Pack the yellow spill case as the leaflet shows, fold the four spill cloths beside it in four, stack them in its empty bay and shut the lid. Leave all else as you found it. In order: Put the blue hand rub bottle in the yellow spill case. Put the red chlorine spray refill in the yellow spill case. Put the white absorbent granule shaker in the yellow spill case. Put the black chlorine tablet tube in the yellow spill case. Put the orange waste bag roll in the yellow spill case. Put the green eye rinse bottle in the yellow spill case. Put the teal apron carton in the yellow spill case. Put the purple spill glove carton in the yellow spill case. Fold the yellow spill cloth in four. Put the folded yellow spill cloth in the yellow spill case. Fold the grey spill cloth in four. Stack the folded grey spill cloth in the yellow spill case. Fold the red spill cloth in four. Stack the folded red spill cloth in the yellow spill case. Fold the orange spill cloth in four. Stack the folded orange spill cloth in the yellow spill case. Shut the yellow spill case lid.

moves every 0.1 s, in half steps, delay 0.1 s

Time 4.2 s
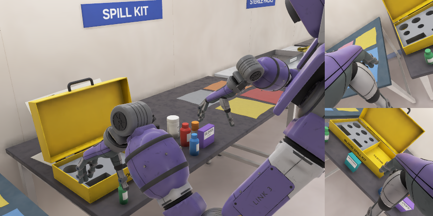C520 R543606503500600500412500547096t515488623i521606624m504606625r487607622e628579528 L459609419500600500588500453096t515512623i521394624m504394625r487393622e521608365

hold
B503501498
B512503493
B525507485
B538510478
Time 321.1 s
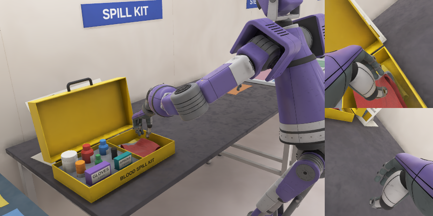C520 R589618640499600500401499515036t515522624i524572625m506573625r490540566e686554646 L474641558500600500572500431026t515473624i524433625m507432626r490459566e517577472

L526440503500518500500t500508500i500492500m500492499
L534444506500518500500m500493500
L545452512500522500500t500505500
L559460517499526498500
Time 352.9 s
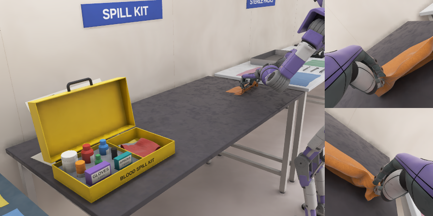C520 R662650776474593524431464563000t516546621i525557625m506550622r490543556e758590777 L631650742474593525568536437000t517455621i524443625m506446624r490457555e647611640

R524524480506500508500 L522524481505500506500
R522520481505500506500 L520520482504500505500
R516514483 L516514483
R512508488 L514508487501500502500t501479490
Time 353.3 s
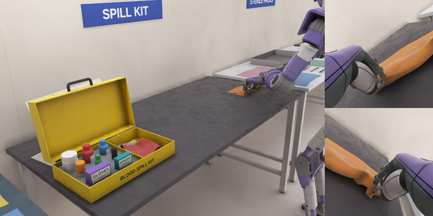C520 R667655772469591528433458561000t516546621i525557625m506550622r490543556e762595774 L636655738469591529566542438000t517455621i524443625m506446624r490457555e652614635

R506504495
R504502498 Li496514494
hold
hold
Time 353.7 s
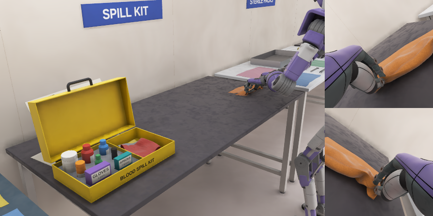C520 R668655771469591529433458561000t516546621i525557625m506550622r490543556e764596773 L637655737469591529566542438000t517455622i523443625m506446624r490457555e653615634

hold
R500498500t502520490 L502498499t502480490i498515494
R500494500t501513494i497489496m500497498r500499502 L501496497t501487494i499511496m499507496r500501503
R502492499t500496501i498500499m500507502r500499505 L501494497t499504500i500500499m500496500r500501505
R502492499t499490503i499501500m500507503r500497507 L502492499t498510502i500498500m500495501r500504507
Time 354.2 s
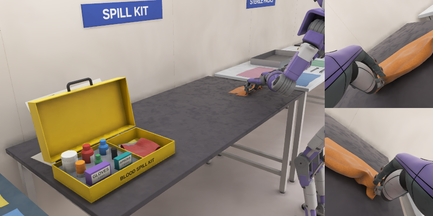C520 R668655771469591528433458561000t516546621i525557625m506551622r490543558e764595773 L637655737469591529566542438000t517455622i524443625m506446624r490458557e653615633

R501492497t499482503i499507500m500513503r500498507 L502492499t498517503i500492501m501489502r500502507e494494501
R499492498t499479502i500513500m500514501 L500492500t499519502i500488500m500487501r500501506e492494502
Rt500487500i500510500 L500494500t500512501i500491500r500499503
Rt500493500m500505500r500500501 Lt500505500m500496500
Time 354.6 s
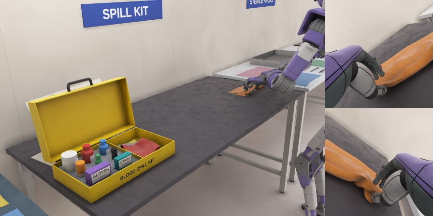C520 R668653770469591528433458561025t515527624i524567625m506567625r490540565e764595773 L637653737469591529566542438025t515473624i524433625m506433625r490460566e652614633

R501498502t500498500
Rt500500501
Rt500498500i500503500m500503500 L498498501t500502500i500497500m500498500
R498490501496500497500 L496490502498500496500t500503500m500497500
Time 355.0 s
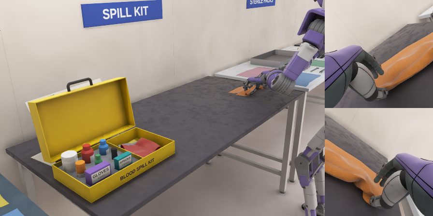C520 R668653770469591528433458561031t515524625i524569625m506569625r490540566e764595773 L637653737469591529566542438030t515476624i524431625m506431625r490460566e652614633

R495480504495500494500 L495480504495498494500
R492468511491500491500 L491470509490498489500i500499500
R491464513488502488500e486468522 L488466512489500485500
R486466518487502486500 L483466515487500486500
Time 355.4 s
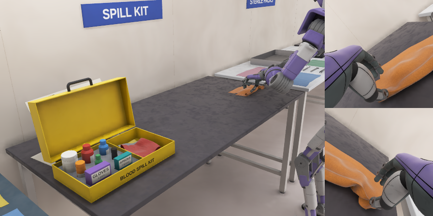C520 R667648772474593524431464563036t515522624i524572625m506572625r490540566e764592775 L636648738474593524569535437036t515478624i524428625m506428625r490460566e650613635

R483474521486500484500 L478474519487500486500
R482480528487498486500 L472480524487500486500
R481486531487500486500 L469486528486500484500
R480488534487500486500 L467488529486500484500
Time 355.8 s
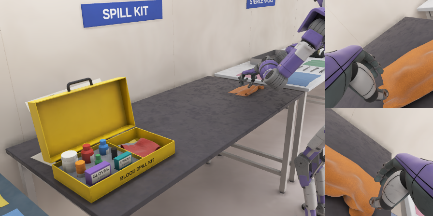C520 R665643776484598515428478566036t515522624i524572625m506572625r490540566e760586779 L631643742484598515572522434036t515479624i524428625m506428625r490460566e645609642

R478488533487500486500 L468488531487500486500
R481488531489500485500 L471488527490500487500e480476542
R483490526490500487500 L475492523490500489500
R487492519492500493500 L479494517492500493500
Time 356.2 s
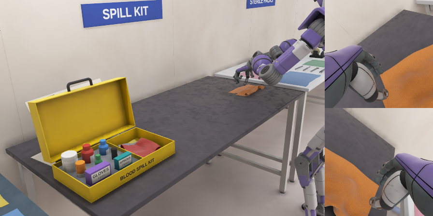C520 R661641782494600506427492568036t515522624i524572625m506572625r490540566e755581782 L625641747494600506574509433036t515479624i524428625m506428625r490460566e641605651

R493496512496500495500 L488496512495500494500
R496498506 L494496505
hold
R500500500500500500500
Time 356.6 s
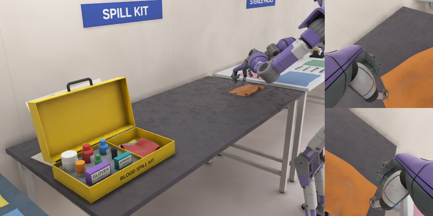C520 R659640785497600503427496568036t515522624i524572625m506572625r490540566e752579782 L623640749498600503574503432036t515479624i524428625m506428625r490460566e639603656

hold
R500502500t500502500i500498500m500498500 L498502501t500498500i500502500m500502500
R497508504500502500500t501505499 L495508504500502500500t500495500
R494518510499504498500t500501500 L491516509t500499500
R490526516499504498500e483504497 L484524514497504499500
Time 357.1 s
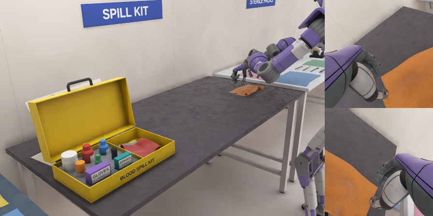C520 R659641785497600503427496568032t515524624i524570625m506571625r490540566e752579782 L623641749498600503573504432032t515477624i524429625m506429625r490460566e639603656

R487530519497506499500 L480530518497506499500t500501500
R487532519497506499500 L482534517499506498500
R489532514 L483532515500506500500
R494530510500502500500 L487528510
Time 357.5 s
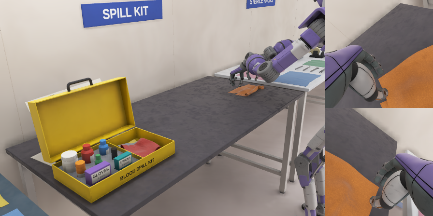C520 R657647789499600501430498571032t515523624i524570625m506570625r490540566e748581781 L619647753499600501571502430032t515477624i524430625m506430625r490460566e640602659

R496528506500502500500 L493526508500502500500
R499524503 L497526504
R498524501 L499526503
R498520501 L500520500
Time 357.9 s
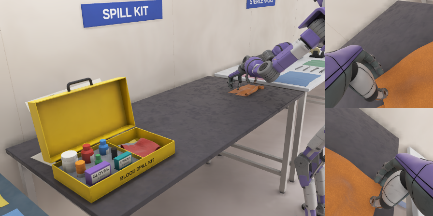C520 R656653790499600501430499572032t515523624i524570625m506570625r490540566e746584779 L617653754499600501570502428032t515477624i524430625m506430625r490460566e641603661

R498516501 L500514500
R500508500 L500508500
hold
hold
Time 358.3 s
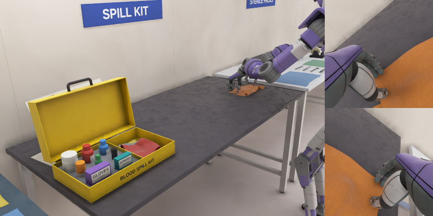C520 R655656790499600501430498572032t515523624i524570625m506570625r490540566e746585778 L617656754499600501570502428032t515477624i524430625m506430625r490460566e642604661

hold
R500502500 L500502500
R500504500 L500504500
R500506500 L500506500
R500506500 L500506500
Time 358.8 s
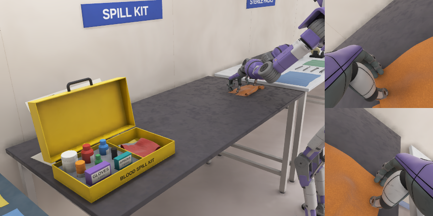C520 R656657790499600501430498572032t515523624i524570625m506570625r490540566e746586778 L617657755499600501570502428032t515477624i524430625m506430625r490460566e642604661

R500506500 L500508500
R500508500 L500508500
L500510500
hold
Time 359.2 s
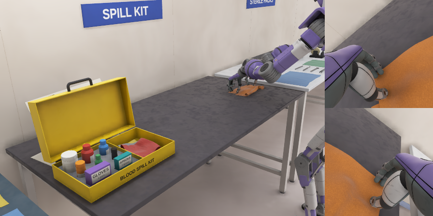C520 R655657790499600501430498572032t514523624i524570625m506570625r490540566e745586778 L617657755499600501570502428032t515477624i524430625m506430625r490460566e643604661

Lt501497500i500501500m500502500
Rt501510498i499496499m500495498r500500499 L499508498t502488498i499505499m500506498r500500498
Rt502519495i499491498m500491497r500500497 Lt502480495i499509498m500510497r500500497
Rt503525492i499488497m500489496 L499506498t502480495i499510498m500509497r500500497
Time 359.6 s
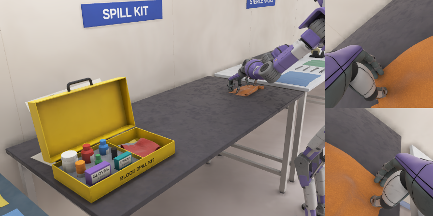C520 R656658790499600501430499572025t515528623i523568625m506567624r490540565e745586778 L618658755499600501569502428022t515470623i523433625m506434624r490460565e643604661

Rt502521493i499489497m500490497r500500497 Lt502484495i499509498m499508498r500500497
R500504500t501511497r500500497 L499504498t501494498r500500497
R500504500t500502500i499497500m500496500 L499504498t500500501i500502500m500502500r500500497
R500506500t500498502i500498501m500498501r500500497 L499506498t500504502i500501501m500500501r500500497
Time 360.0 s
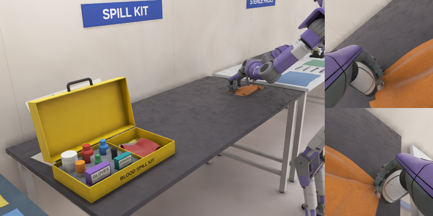C520 R655658790498600501430498572000t516545619i523559623m506559622r490540561e745586777 L617658755499600502570502428000t516456620i523441623m506441622r490460561e643604661

Rt500495502i500499501m500499501 Lt499505502i500500501r500499497
Rt499494503m500500501r500501497 L499508498t499505502m500499501
Rt499494503i501501501 Lt499505502i501498501r500498499
R502508499t499494502i501502501m500501501r500502499 Lt500504501m501499501r500499501
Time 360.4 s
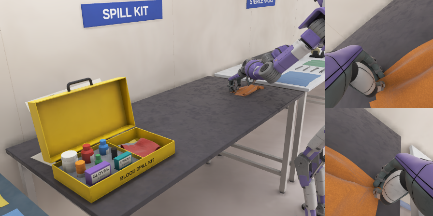C520 R655658790498600501430498572003t516540621i523558623m506558623r490541558e745586777 L617658755498600502570502428005t516461622i523442624m506441623r490459558e643604661

Rm500502501r500501501 Lt500505501m500498501r500500502
Rt499493502i500504501m500503501r500499504 Lt499506501i500496501m500497501r500501504
Rt499492502i501506501m500505501r500499505 Lt499507502i500495501m500496501r500501505
Rt499491502m500505501r500499506 Lt499507502m500496501r500501506
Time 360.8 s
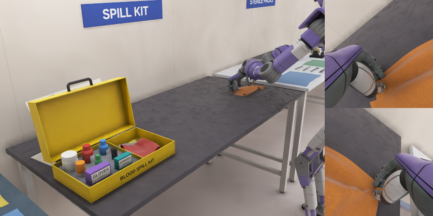C520 R655658790498600501430498572006t515538622i523559624m506560624r490541560e745586777 L617658755498600502570502428009t515464622i523441624m506440624r490459561e643604661

Rt500493502i501503501m500502501r500499505 L500508500t500503501i501497501m500499501
R503508501t500495502i500503501m500501501 Lt500497500i500501500m500503500r500500501
Rt500502500i499500500m500498500r500500501 Lt501491498i500504500m500505499r500500497
R502508499t501509497i499497499m500495498r500500497 L501508497t501489497i499505499m500506498
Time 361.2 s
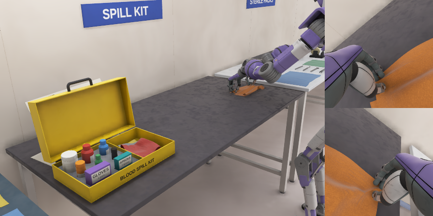C520 R655658790498600501430498572012t515536623i523562625m506562625r490540566e745586777 L617658755498600502570502428009t515464623i523439624m506440624r490459565e643604661

Rt502517494i499492498m499492497 L501506497t502484494i499508498m500508497r500500497
Rt503521491i499489497m499490496r500500497 L499506498t501489495r500500497
Rt502517492i499491497m499491496r500500497 Lt502483492i499510497m499509496
Rt502517492i499491497m500491496 L499508498t502482492r500499497
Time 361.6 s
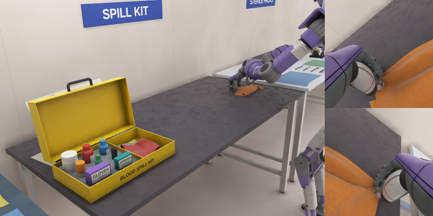C520 R655658790498600501430498572000t516545620i523558624m506557623r490540562e745586777 L617658755499600502570502428000t516458621i523443624m506444623r490459561e643604661

Rm500491496r500500497 Lt502481491i498511496m499510496
R502508499t502517492i498490496r500501497 Lt503480491i498511496r500499497
Rm499490496 Lt503479491m500511495
Rt502517492r500501498 Li498512496r500499498
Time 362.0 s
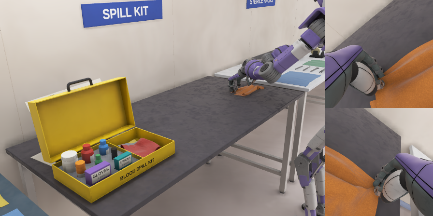C520 R655658790498600501430498572000t516546620i523558624m506557623r490541558e745586777 L617658755498600502570502428000t516458622i523443624m505444624r490458557e643604661

Ri499489496r500501498 Lt503479490m500511494
Lt503478489i498513495m499512494
Rt503518492m500490495r500501499
Ri498489496
hold
R501510502i498488496m500489495 Lm499512494
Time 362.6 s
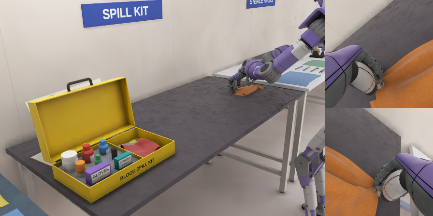C520 R655658790498600501430498572000t516546621i523558624m506556624r490543556e745586777 L617658755498600502570503428000t516458622i523443625m506444624r490457556e643604661

hold
Rt502519491
Ri498488495m499488494
R502504499 L501504497
R504496498 L503494496
R504484498i497488496 L503482496
R504472498 L503472496
